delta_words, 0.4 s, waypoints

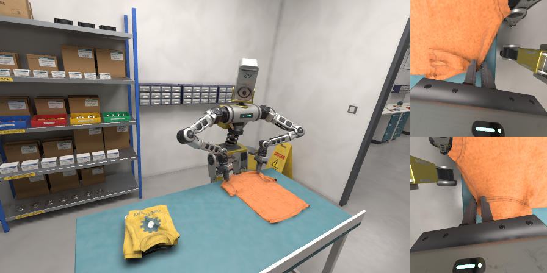R 205 730 1190, 26 96 -2, 68 -20 -70, 11. L 457 729 1333, -12 96 -24, -25 21 95, 12. Base. Camera 1555, 3 34 94, 100 -8 0

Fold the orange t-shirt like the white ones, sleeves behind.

R left 5 down 1 away 6 tipaway 1 tipleft 1 open 6 L left 2 down 1 away 7 tipaway 1 tipleft 1 close 9 B500500500
